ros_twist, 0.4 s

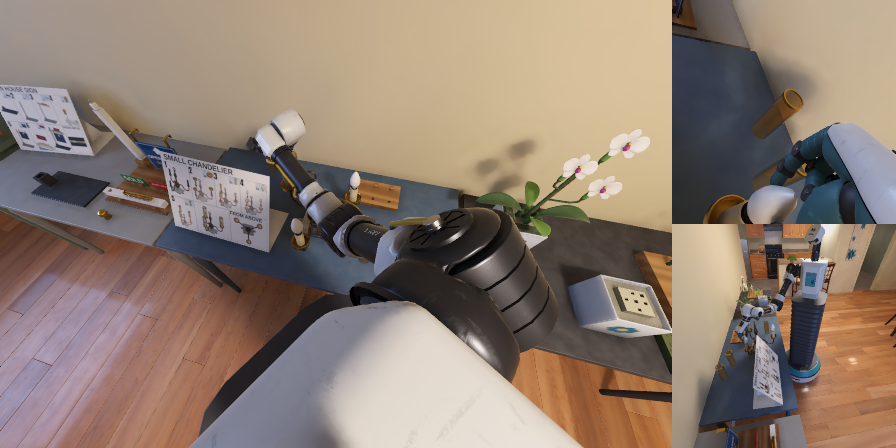R 615 -352 981, 0 0 -100, 97 -26 0, 15, tips 8 25 125, 22 65 125, 6 45 69, -10 41 63, -21 40 57. Base. Head -44 57. Camera 42 -53 1547, 39 -38 -84, -70 -72 0

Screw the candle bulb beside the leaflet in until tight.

twist: {linear: {x: 0.000, y: 0.000, z: 0.000}, angular: {x: 0.00, y: 0.00, z: 0.00}}
gripper: {position: 0.002}
thumb: {thumb_x: 0.002, thumb_y: -0.037, thumb_z: 0.005}
index: {index_x: -0.011, index_y: 0.037, index_z: 0.009}
middle: {middle_x: 0.000, middle_y: 0.000, middle_z: 0.000}
ring: {ring_x: 0.000, ring_y: 0.000, ring_z: 0.000}
little: {little_x: 0.000, little_y: 0.000, little_z: 0.000}
cmd_vel: {linear: {x: 0.000, y: 0.000}, angular: {z: 0.000}}
head: {pan: 0.00, tilt: 0.00}
